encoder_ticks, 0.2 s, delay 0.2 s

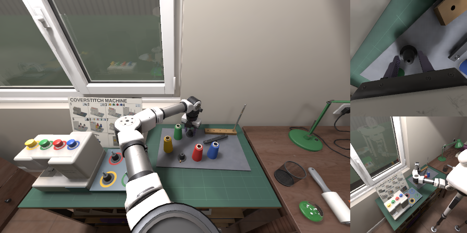R joints -33 87 98 86 92 82 157, 799 -97 36, -1 0 -100, -50 -87 0, 49. Torso joints 621. Base. Head 0 42. Camera 254 0 659, 74 0 -67, 0 -100 0
1670,3034,3167,3026,3100,2977,3829,49,621,0,0,2048,2049,2525

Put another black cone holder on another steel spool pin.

1671,3027,3174,3023,3107,2968,3830,42,621,0,0,2048,2049,2525
